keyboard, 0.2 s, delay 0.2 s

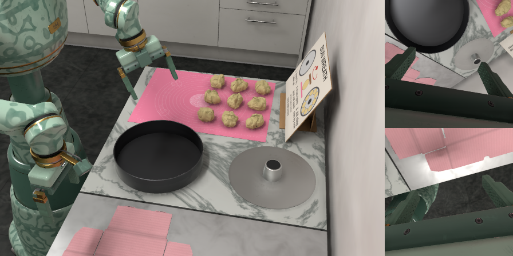R -289 767 678, 0 100 0, -26 0 -97, 110. L -103 698 1017, 33 94 -8, 88 -28 38, 110. Base. Camera 964, 0 64 77, 100 0 0

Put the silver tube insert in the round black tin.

L> a10 f7 s18 i9 e23 l11
